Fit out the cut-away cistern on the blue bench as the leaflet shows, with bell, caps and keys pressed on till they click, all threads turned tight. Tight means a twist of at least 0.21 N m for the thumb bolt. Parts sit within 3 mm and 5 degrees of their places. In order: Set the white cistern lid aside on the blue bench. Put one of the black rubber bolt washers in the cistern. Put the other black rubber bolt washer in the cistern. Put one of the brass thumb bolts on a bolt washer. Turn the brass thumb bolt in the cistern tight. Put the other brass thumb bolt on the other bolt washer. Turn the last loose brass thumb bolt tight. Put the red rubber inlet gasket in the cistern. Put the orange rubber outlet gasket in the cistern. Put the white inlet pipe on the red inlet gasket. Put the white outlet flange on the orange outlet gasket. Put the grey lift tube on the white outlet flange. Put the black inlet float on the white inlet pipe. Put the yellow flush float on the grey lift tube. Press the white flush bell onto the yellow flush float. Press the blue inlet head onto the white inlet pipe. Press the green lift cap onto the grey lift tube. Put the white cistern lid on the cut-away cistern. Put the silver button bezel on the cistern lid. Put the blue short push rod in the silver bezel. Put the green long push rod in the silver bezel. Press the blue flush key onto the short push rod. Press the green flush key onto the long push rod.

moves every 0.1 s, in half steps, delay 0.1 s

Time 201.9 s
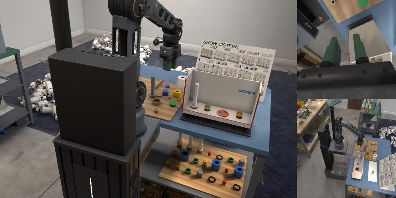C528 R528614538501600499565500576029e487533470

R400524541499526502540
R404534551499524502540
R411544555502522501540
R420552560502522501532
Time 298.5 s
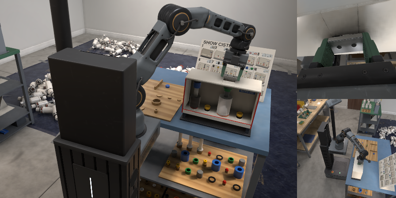C528 R597613516488599489592507463059e527547488

R500504500516500482500
R499504498513500483500
R498504499509500490500
R500506500
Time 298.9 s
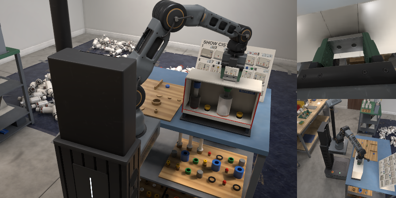C528 R597614516499600498593500463059e522543485

R498508499
hold
hold
R500500500
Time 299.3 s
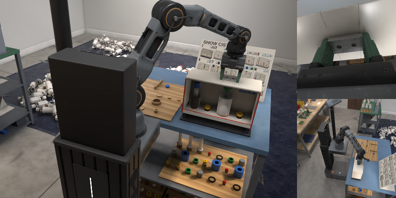C528 R597616516499600500593500463059e521543484

hold
R500500500500500500510
R500500500500500500509
hold
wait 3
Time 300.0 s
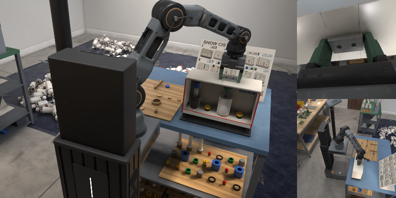C528 R597616516499600499593500463068e521543484

R500496500
R500478500
R494460505
R465464525
R435478550
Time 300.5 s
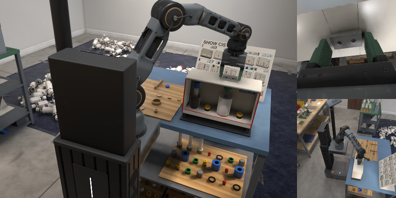C528 R596612516499600499593500463068e520542484

R416492565
R413496568
R413500568500500500500
R411500568
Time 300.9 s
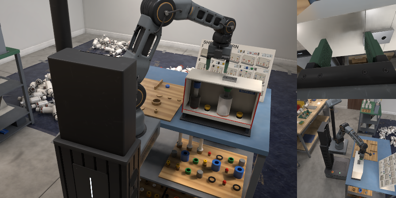C528 R581609528500600499593500463068e511538485

R411500568
R411502568
R411504568
R411504570502500501462
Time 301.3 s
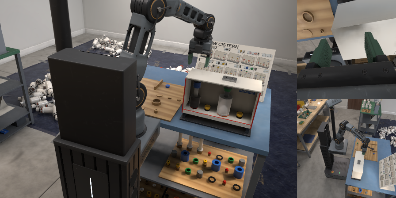C528 R562609542500600499593500463068e503536486

R410510563
R408520556
R407532548500500500500
R405542541
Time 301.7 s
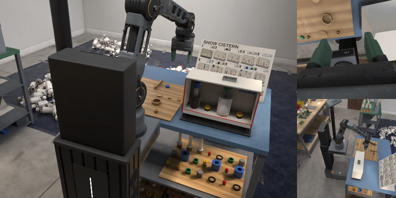C528 R543611556500600500593500463063e498536488

R405550532
R409556525
R410560523
R408562523
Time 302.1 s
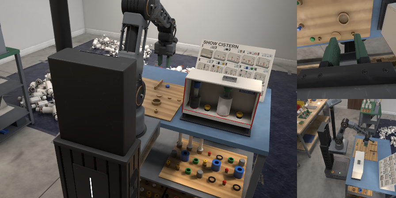C528 R523621563501600499593499463030e495536491

R408562523
R408562523502500501500
R410560523
R408560523
